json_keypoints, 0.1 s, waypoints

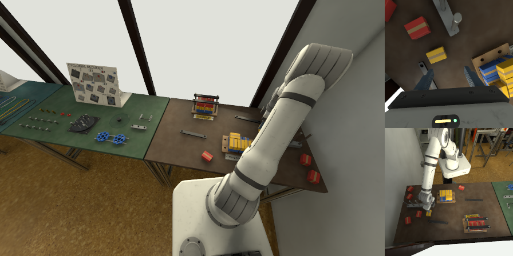R 480 -352 107, -1 0 -100, -78 63 0, 76. Base. Camera -2 143 741, 61 -5 -79, -9 -100 0
{"arm": {"points": [481.3, -352.1, 226.6, 517.9, -382.5, 106.4, 443.0, -322.1, 106.8]}, "base": [0.0, 0.0, 0.000]}

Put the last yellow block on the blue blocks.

{"arm": {"points": [492.3, -387.9, 197.9, 535.4, -409.5, 77.9, 448.6, -367.8, 77.8]}, "base": [0.0, 0.0, 0.001]}
